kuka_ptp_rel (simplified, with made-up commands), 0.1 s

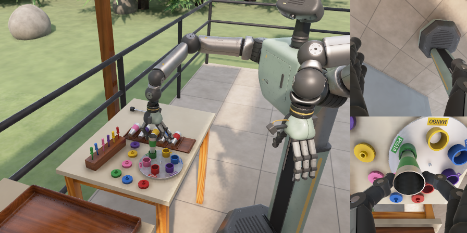R joints 95 29 -116 77 -62 11 -11, 627 -194 129, 5 10 -99, -87 48 0, 36, tips 0 -27 145, 23 95 135, 0 26 146, -23 95 135. L joints 15 137 -6 125 -70 43 -146, 336 448 437, 0 0 -100, 0 -100 0, 126, tips 0 76 145, 23 -74 147, 0 -74 147, -23 -74 147. Torso joints 790. Base. Camera 834 1042 974, -22 -84 -50, -97 24 1

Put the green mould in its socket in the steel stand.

R: PTP_REL {A1 -0.79, A2 -1.63, A3 -0.49, A4 -2.56, A5 -0.34, A6 0.97, A7 -0.67}
R: GRIP(20.8)
R: SET_index({index_x 0.0, index_y -0.6, index_z 1.0})
R: SET_ring({ring_x 0.0, ring_y -0.6, ring_z 1.0})
